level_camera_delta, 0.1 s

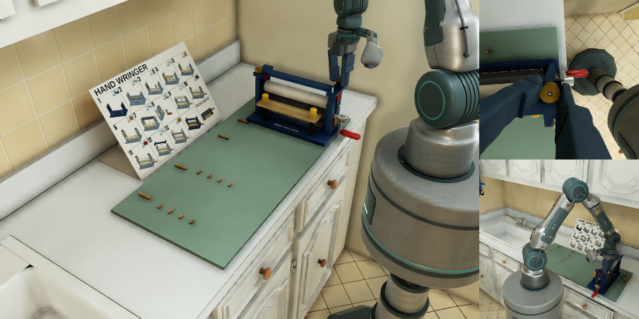R 317 652 1285, 3 100 -4, 58 -4 -81, 24. Base. Camera 852, -1 60 80, 100 2 0

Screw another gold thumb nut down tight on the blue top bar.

R496501498499546499496 B500500500
